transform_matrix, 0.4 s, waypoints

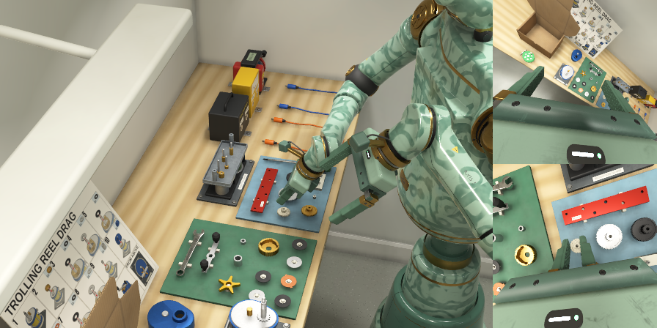R 401 -186 73, 46 -20 -87, -40 -92 0, 19. L 391 306 518, 66 -18 -73, -2 -98 21, 110. Base. Camera 636 1298 1396, -7 -77 -63, -99 10 -1
right matrix: 0.795 -0.396 0.459 0.401 -0.342 -0.918 -0.200 -0.186 0.501 0.002 -0.866 0.073; gripper: 0.019
left matrix: 0.752 -0.021 0.658 0.391 0.126 -0.976 -0.175 0.306 0.647 0.215 -0.732 0.518; gripper: 0.110
base: 0.000 0.000 0.000

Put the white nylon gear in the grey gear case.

right matrix: 0.804 -0.354 0.478 0.396 -0.305 -0.935 -0.181 -0.183 0.511 -0.001 -0.860 0.063
left matrix: 0.752 -0.021 0.659 0.391 0.126 -0.976 -0.175 0.306 0.647 0.215 -0.732 0.518
